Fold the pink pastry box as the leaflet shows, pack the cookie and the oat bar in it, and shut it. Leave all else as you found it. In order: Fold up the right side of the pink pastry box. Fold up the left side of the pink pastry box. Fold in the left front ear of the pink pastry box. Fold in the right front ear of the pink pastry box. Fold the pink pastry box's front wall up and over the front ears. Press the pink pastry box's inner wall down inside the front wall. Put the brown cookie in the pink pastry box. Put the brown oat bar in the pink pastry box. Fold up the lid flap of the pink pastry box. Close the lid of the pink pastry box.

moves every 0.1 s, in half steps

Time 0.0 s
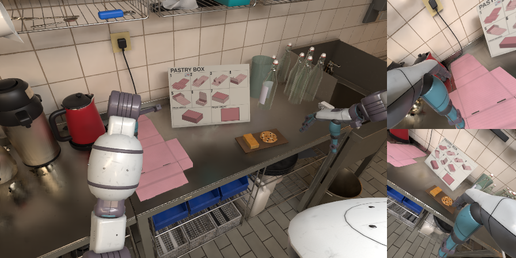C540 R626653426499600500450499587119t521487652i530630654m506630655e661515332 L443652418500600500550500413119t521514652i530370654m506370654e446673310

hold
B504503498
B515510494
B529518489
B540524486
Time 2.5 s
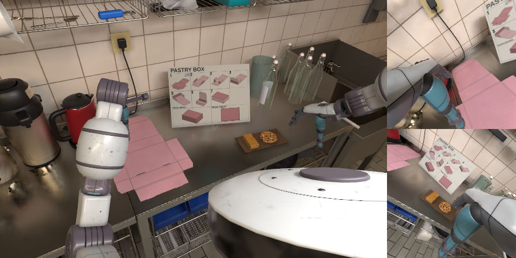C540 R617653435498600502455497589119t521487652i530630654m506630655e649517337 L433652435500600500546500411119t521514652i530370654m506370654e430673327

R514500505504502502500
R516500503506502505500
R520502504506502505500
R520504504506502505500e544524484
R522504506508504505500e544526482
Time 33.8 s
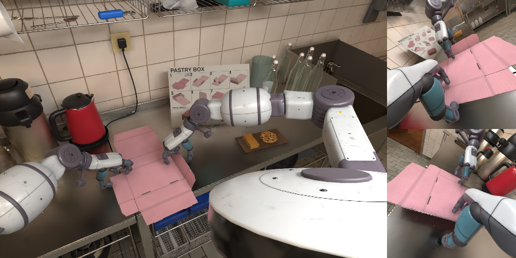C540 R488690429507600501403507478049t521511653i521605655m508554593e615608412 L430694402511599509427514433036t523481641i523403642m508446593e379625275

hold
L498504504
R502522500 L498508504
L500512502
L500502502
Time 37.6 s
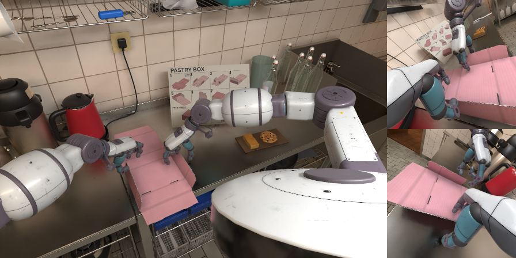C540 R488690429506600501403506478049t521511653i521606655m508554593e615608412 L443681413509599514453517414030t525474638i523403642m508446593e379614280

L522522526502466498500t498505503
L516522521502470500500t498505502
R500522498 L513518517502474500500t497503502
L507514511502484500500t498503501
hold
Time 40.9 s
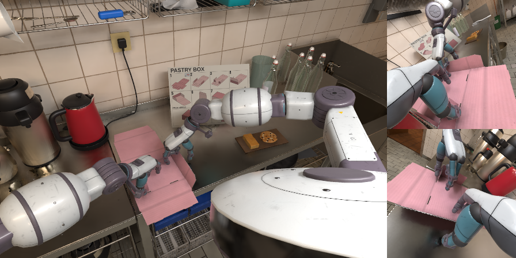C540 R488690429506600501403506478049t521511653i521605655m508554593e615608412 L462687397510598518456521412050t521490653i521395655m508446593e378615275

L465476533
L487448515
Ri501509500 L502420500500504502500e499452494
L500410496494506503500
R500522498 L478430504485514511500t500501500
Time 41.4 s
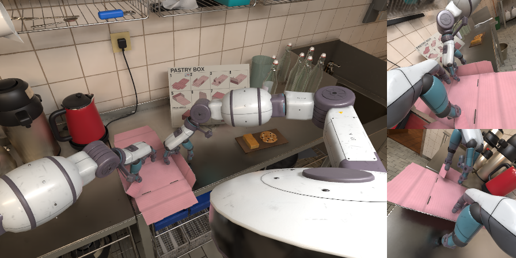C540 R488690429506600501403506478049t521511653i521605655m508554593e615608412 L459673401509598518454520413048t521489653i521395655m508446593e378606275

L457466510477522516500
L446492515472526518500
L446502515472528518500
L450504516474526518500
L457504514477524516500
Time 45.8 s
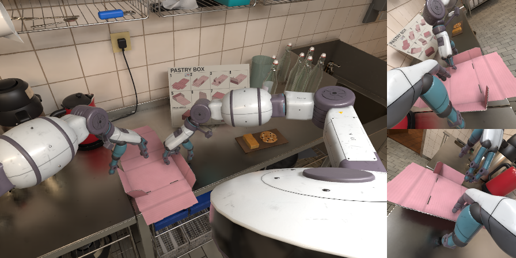C540 R488690429506600501403506478049t521511653i521606654m508554593e615608412 L444668403491599490432487428119t521514652i530370654m506370655e383599289

L475530510498516502500t500493502i500501501m500501500
L457560514495528506500t500490502i500504501m500504500e506528523
Ri501508500 L463594515491524511500t500488501i500507501m500508500e513528537
Ri501507500 L485602511489512515500t500488500i500509501m500510500e518520546
L501586506489504513500t500497500i500510500m500510500
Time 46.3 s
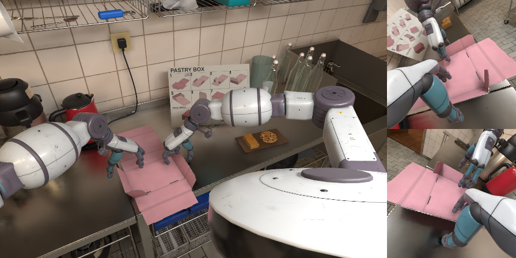C540 R488690429506600501403507478049t521511653i521605654m508554593e615608412 L437683405483598487423479440101t521500653i530379655m506378655e385604296

R502520498501502494500 L504558504t500497500i500510500m500510500
R502516496500512502500 L500526504498500504500t500497500i500503500m500505500
R503512492499524512500 L496518500i500503500m500504500
R503506492500530520500 Lt500493500i500505500
R503498492500532524500i500503500 Lt501484500i500512500m500506499
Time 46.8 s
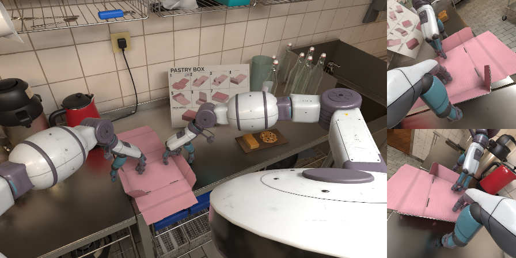C540 R488691428498600500400498491052t521511653i522612654m508554593e621609411 L438689405482597485423476440087t521495653i530386655m506388654e386606298

R505490490500532526500i500496501e554490483 Lt500501500i500502500m499500500
R510484479500532524500i499493501e554488481 Li499501500m500499500
R521472450501520516500e562486477
R531466416499508508500i500497500e560488475 Lm500499500
R537480397e554496477
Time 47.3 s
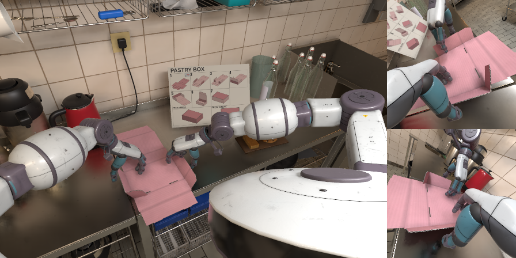C540 R492685418482598502402482511049t521511653i521606655m508554593e636607405 L438689405482597485423477440086t521495653i530388654m506389654e386607298

R531498394e542508482
R506512414498500500500e514518495 Li499501501
R475508444e477514510
R449506467e452510522
R437504484e442510525
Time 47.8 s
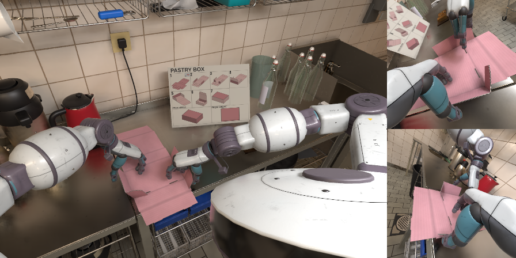C540 R491686399482598502402482511049t521510653i521606655m508554593e637609405 L438689405482597485423476440086t521495653i529389655m506388654e386607298

R431502504500500500500e433504526
R432502524e434498524
R444504547e442490519
R458498563e463488511 Li501500500
R479488558e482482504
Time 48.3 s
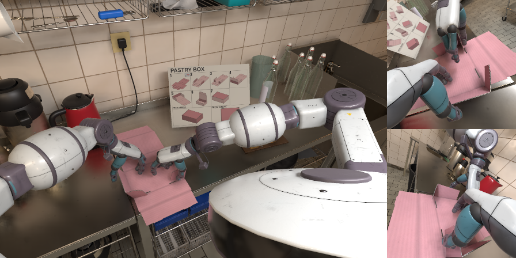C540 R477685406482598502402482511049t522510653i521606655m508554593e622608410 L438689405482597485423477440086t521495653i530388655m506388654e386607298

R494472544
R500442518 Li499500500
R501420494500502500500
R499420464500514498500e507460495
R501440444499526494500e498466498
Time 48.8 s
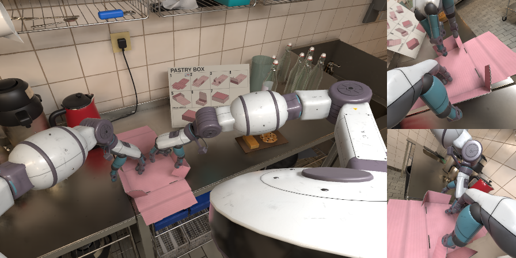C540 R476671408482598502403482515049t522510653i521606655m508554593e623601410 L438689405482597485423477440086t521495653i530389655m506388654e386607298

R500468432499536494500e482484504
R500492428499540494500 Le502498504
R503514418499542494500
R502514414500540498500
R510552405502532500500
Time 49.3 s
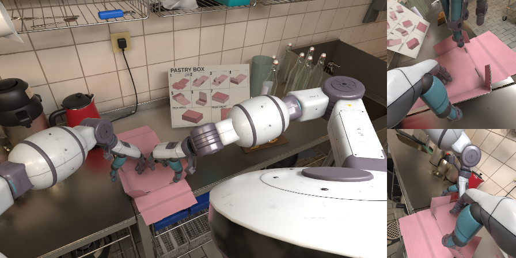C540 R477669388488599505412487546049t521510653i521606655m508554593e615600412 L438689405482597485423477440086t521495653i530389655m506388654e386606298

R516568407505522507500
R520580409507514509500e451578510
R519576417505512508500e453578508
R511550445e465552505
Re484524501
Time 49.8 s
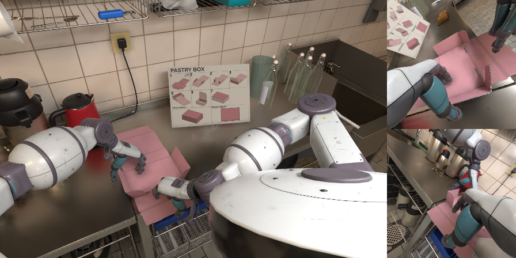C540 R482685368484598511420480557049t521510653i521606655m508554593e605617414 L438689405482597485423477440086t521495653i529389655m506388654e386607298

R498504500500500500500 Li501498500
R500504502500500500500
hold
hold
R498510498505500507500t500502499i500498499
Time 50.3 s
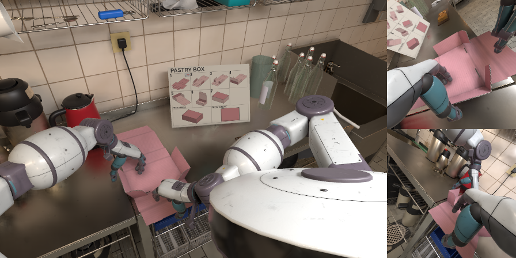C540 R482685368484598511420480557049t521510653i521606655m508554593e604618414 L438689405482597485423477440086t521495653i530389654m506388654e386606298

R498524496511500513500t500505495i500494493
R496554498513500517500t500505493i500495494e505564492 Li501499501
R491570509511502517500t501504493i501496492e505570490
R481554528507500511500t500501496i501497493e505544492
R474518546t500502496i500499498e506504499
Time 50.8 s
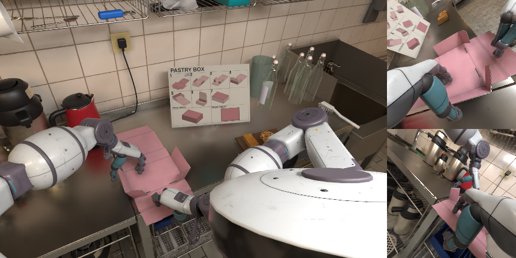C540 R480696369473594520424467555038t522517645i523597645m508554593e605631413 L438689405482597485423477440086t521495653i530389655m506388654e386606298

R478468544498504496500t500507497i500496501m500500499e499460506
R491442533493510491500t501502497i500500499m500501500e491440507 Li500497500
R505432537487520487500t500503500i500497499m500500499e491432507
R514442547485528483500t500506500i501493498m500500497e495438508
R521450558485534483500t500499499i500501499m500500501e498446504
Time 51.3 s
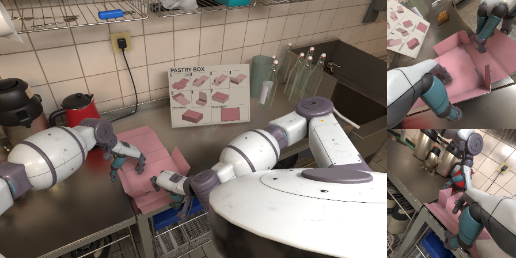C540 R479684380482597516429476566031t523522643i523593644m508555591e605618414 L438689405482597485423477440086t521495653i529389655m506388654e386606298

R524458564485536485500t500497498e502454500 Li501498499
R528466567485538487500t500495497m500500502e506462499
R528472565485538489500e508470499
R523480552489532491500t499499499e502478498
R515486539493524493500
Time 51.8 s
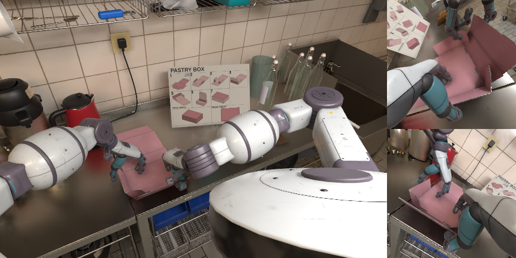C540 R486676394495600506451492587037t523518640i523596643m508555593e607609414 L438689405482597485423477440086t521495653i530389654m506389654e386606298

R508494523
R503500508498504496500t499501500
hold
Rt499502500 Li501498501
R498502504500500500500
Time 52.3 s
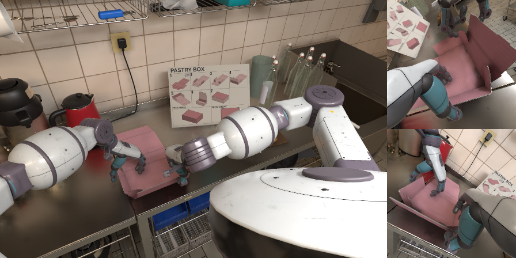C540 R487675396498600505456495590037t523518640i523596643m508555593e606608414 L438689405482597485423477440086t521495653i530388654m506389654e386606298

Rt500502501
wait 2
R498500504
Li500497500
hold
R498502502
hold
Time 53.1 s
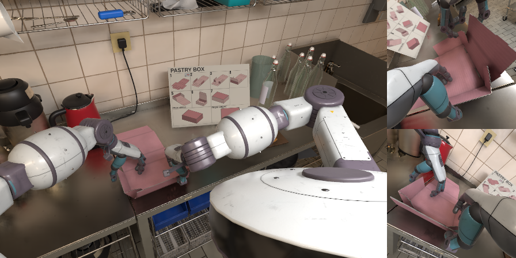C540 R487675397498600505456495590036t522519641i523596643m508555593e607608414 L438689405482597485423477440086t521495653i530389655m506388654e386606298

Rt501502499 Lt503482500
Lt504473500
hold
Lt503476498
Lt503477496
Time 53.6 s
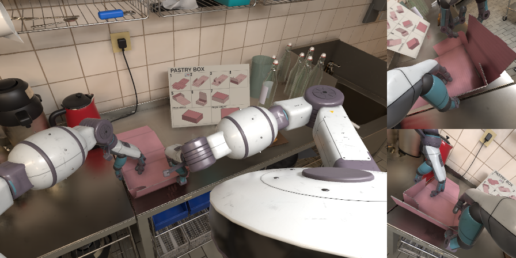C540 R487675397498600505456495590035t523520640i523596643m508555593e606608414 L438689405482597485423477440055t526464653i530389655m506388654e386606298

Rt501500500 Lt502482496
Rt500499500 Lt501492498
Lt500496499
Li501498500
hold
hold
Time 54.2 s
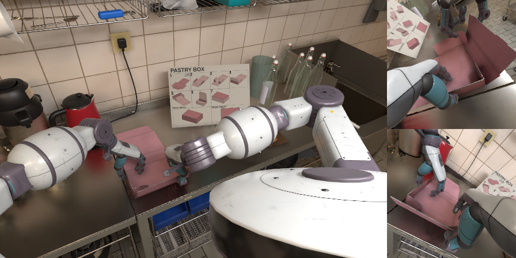C540 R487675397498600505456495590036t523519641i523596643m508555593e606608414 L438689405482597485423477440048t527457652i530388655m506388654e386606298

R507500509496510502500t499496506i499504505
R515498513492520503500t499494510i499507511
R524498520488530505500t496495511i499509510
R528498525488536505500t497496507i500507505e514502497
R530496527486540505500t500498503e516500497
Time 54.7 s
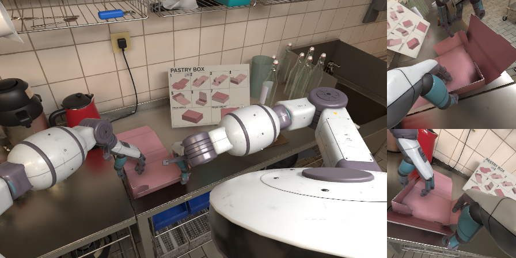C540 R492674400495600497477501597050t520510653i522608654m508555593e610610413 L438689405482597485423477440048t527457652i530388655m506388654e386606298

R530494525485538507500t498502499e520502496
R530496525483538507500t503500499e526506496
R530496525483536507500t505498499
R526500522477532506500
R522508518471526507500t502498500
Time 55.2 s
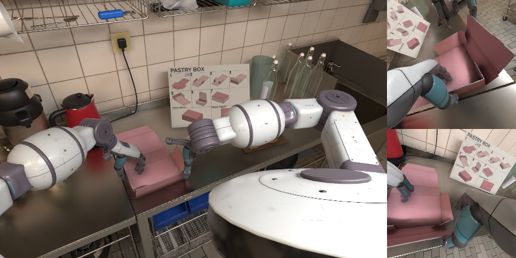C540 R499673404485598484507517598053t524508652i522608654m508555593e616611412 L438689405482597485423477440048t527457652i530387655m506388654e386606298

R517516514467522511500t500499500
R513522511465520513500t499499500
R503524508465518515500
R491520509467514513500t499500500
R465514507477510512500e492514501
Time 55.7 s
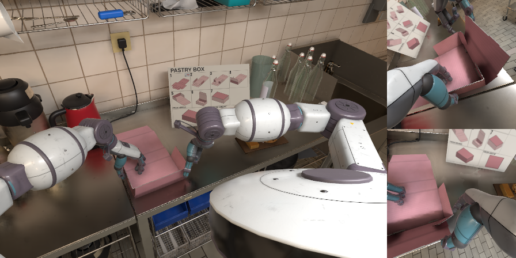C540 R499677405471587460518546587054t523507652i522609654m508555593e625618409 L438689405482597485423477440048t527457652i530388655m506388654e386606298

R445506509491506509500t499501501e461502511
R438502523504502504500
R444502543510502499500i500501501
R455508556510500499500
R465522559508500499500t500501500
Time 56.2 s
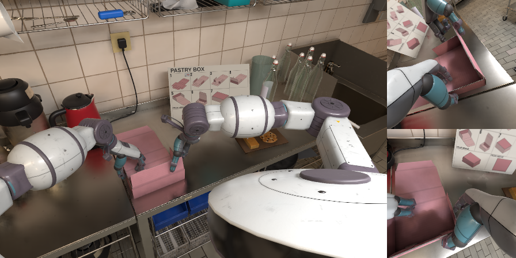C540 R486678413468588463518544588056t521506653i520611655m508555593e614618412 L438689405482597485423477440048t527457652i530387655m506388654e386607298

R474534546504500500500
R481540530t501509501i501497500m500500499
R491530515t503511501i501496500m500500497e494508499
R495518508m500500496
Rt502509500
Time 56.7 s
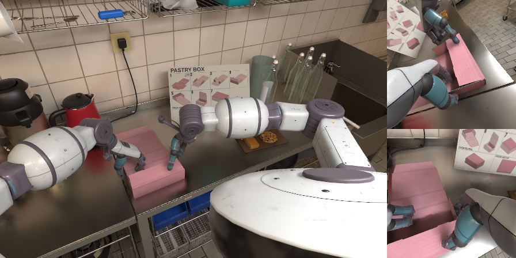C540 R484682419468588464519543588055t520506653i520609655m508555590e611620413 L438689405482597485424477440048t526457652i530387655m506388654e386606298

Rm500500498
Rm500500498
Rm500500498
R498508504m500500497
R500504504m500500496
R502504504t501506501i501499501
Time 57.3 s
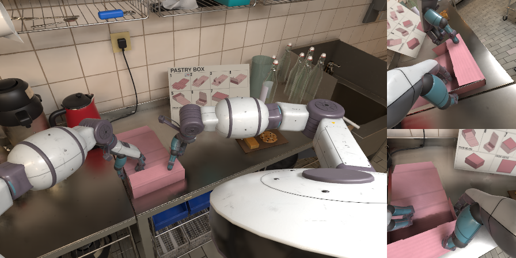C540 R484682419468588464519543588055t520506653i520609655m508555585e611621413 L438689405482597485424477440048t526457652i530387655m506388654e386606298

R502504504t501505500i501500500m500500499
R502508504t501503500i501501500m500500501
R502510504t500507500i501497500m500500502
R502510504m500500501
Rt500509500i501496500m500500499
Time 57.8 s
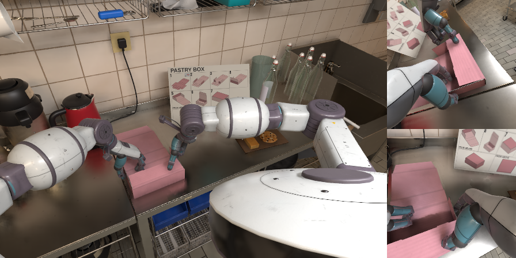C540 R484682419468588464518543588055t521506653i521608655m508555585e612621413 L438689405482597485424477440048t526457652i530387655m506388654e386606298

Rm500500498
Rt500508500i501498500
Rt500507500i501499500m501500500
Rt500506500i501500500m500500502 L500512500498500504500t495511502i500501500m500502500
Rm500500503 L500496500500490502500i500505500m500505500
Ri500501500m500500504 L498474498502480500500i500508500m500509500
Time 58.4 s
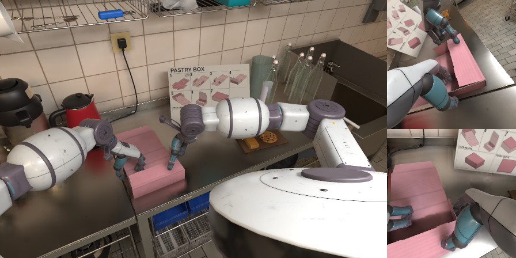C540 R484683419468588464519543588056t522505653i522608654m509555585e612621413 L438689405482597485425477438054t523464653i530389655m506390654e386606297

Rt500506500 L496444500508470497500i500510500m500510500
Rt500506501m500500503 L498426498512466495500t499502500i500510500m500511500e484460454
L507428495513462493500t500502500i500511500m500511500e484462452
Rm500500502 L515438489513462491500i500511500m500505500e488464457
L534458481513462491500t500502500i500505500m500505500
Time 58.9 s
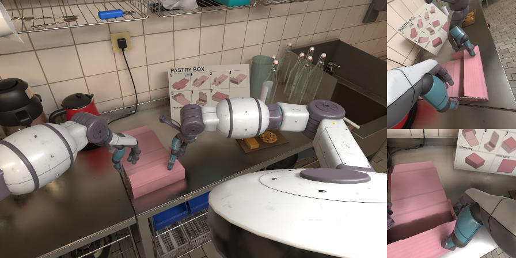C540 R484683419468587464518543588056t522505653i521610654m509555590e612621413 L440673404492599491448488415042t521469654i530407655m506406654e382598287

Rt499502500 L551474472513462491500t500505500i500501500m500500501
Rt500504500i500498500 L561488465511460491500t500505500i500502500m500503500
Rm500500499 L557490469511460493500i500502500
Rm500500498 L544494476508460495500
Rt500507500 L534500481506460497500
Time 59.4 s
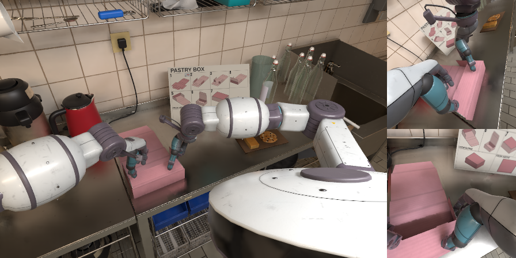C540 R484683419468587464518543588056t522505653i521609654m509555589e612621413 L452669397499600498477498403044t521474654i530409655m506409654e381594280

L526502482504458498500e503492508
Rt499506500i500500501 L526506482502458498500
Rm500500501 L521506486500458498500
L519508488500458500500
Rt500507501i501498500 L517512487500458500500
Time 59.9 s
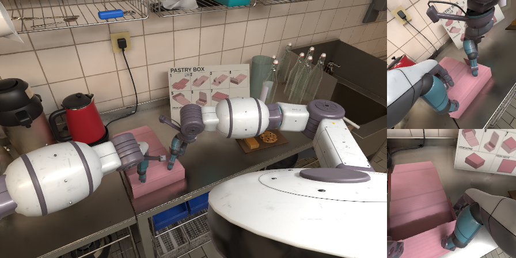C540 R484683419468588464518543588056t522506653i521609655m509555589e612621413 L458670393500600501517501401044t521474654i530409655m506409654e382594284

Rt500511501i501494500 L519518486500458500500e514504541
Rt500511500m500500499e500498500 L515528489498462500500e518504544
Rm500500498 L511536493498466502500
Rm500500497 L504548498498478502500
Rt499508500i500497500 L502560498
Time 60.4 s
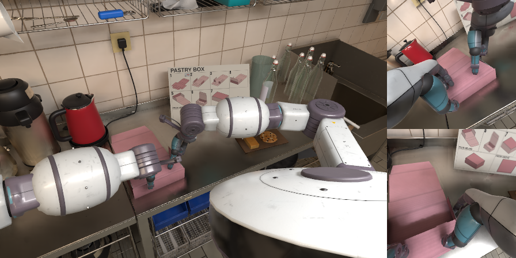C540 R484683420468588464518543588048t522511653i522605655m509555587e612620413 L461679390500600500543500410044t521474654i530410655m506410654e385597293

Rt499508500i500497500m500500497 L500554500
Rt500505499i500497500m500500497 L500542498e499518506
Rt500492500i500505499m500500507 L500526496m500499501e502506504
Rt500490500m500500507 L500498500500500500500
Ri500506500m500500507
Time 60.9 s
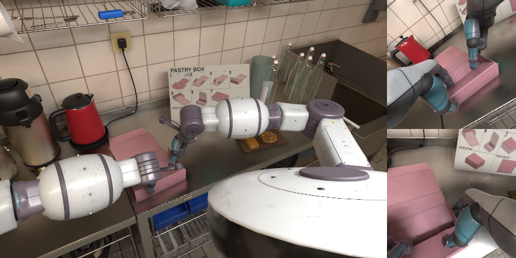C540 R484683419468588465518542589052t522509653i521608654m509554591e612621413 L461684390500600501543500410045t521475654i530409655m506409655e385601295

hold
hold
hold
L505508494t500498500i500501500
L507514491i500505500
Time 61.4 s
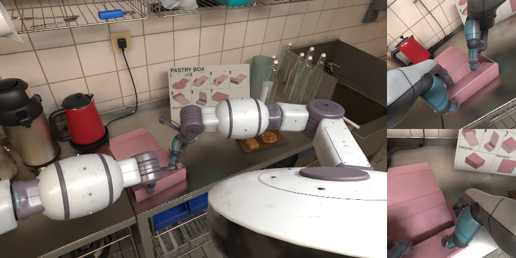C540 R484683419468588465518542589054t522508653i521610655m509554593e612621413 L462685390500600500543500410044t521474654i530410655m506409655e385601295

R500500500 L507514491498502500500i500506500
Lt500493498i500504499m500503499
L500504500i500501499
Lt500492498i500502499m500503499
L500502500i500504499
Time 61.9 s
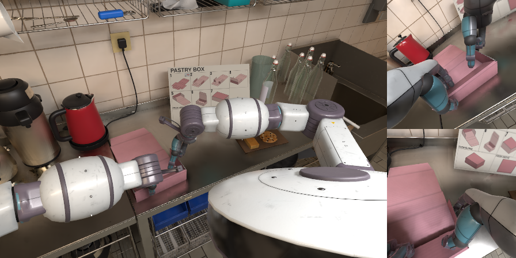C540 R484683419468588465518542589054t522508653i521610655m509554593e612621413 L462686389500600500542500409037t521469652i530412654m506412654e385602295

Lt501494500i500506499m500502500
L500502500m500502500
Lt501494499i500506499
Lt501492499i500506499m500502500
Lt501491498i500507499m500503499
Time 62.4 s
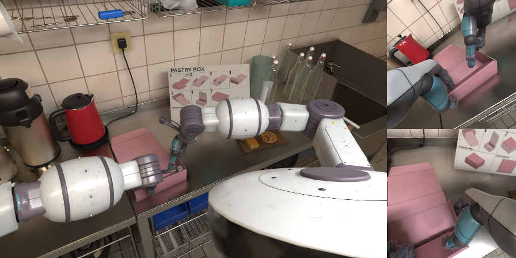C540 R484683419468588465518542589054t522508653i521610655m509554593e612621413 L462686389500600500542500409030t522465652i530416654m506415654e385602295

Lt501491498
Lt501491498i500508498m500503499
Ri500499500 Lt501491498i500508498m500503500
L500498500t501491498i500508498
Lt501491498i500507499m500503500
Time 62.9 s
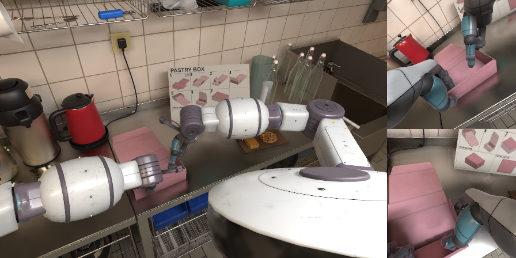C540 R484683420468588465519542589054t522507653i521610655m509554593e612621413 L462686389500600500542500409019t522460651i530421653m506419653e385602295

Lt501490498i500508499m500503500
Ri500498500 Lt501490497i500508498
L502498500t502489497i500509497m500503499
Lt502489497i499510497m500504499
Lt502489497
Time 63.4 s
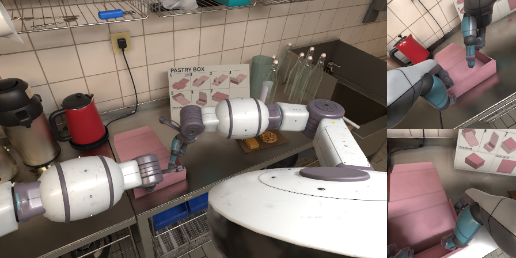C540 R484683420468588465519542589055t522507653i521610655m509554593e612621413 L462686389500600500542500409009t521455650i530425653m506424652e385602295

Ri501497500 L500500502t503489497i500510497m500503500
Lt503487496i500512496m500503499
Ri501496500 Lt503486496i500513496m500504499
Lt503485496
Ri500496500 Lt504483495i500514496m500504499
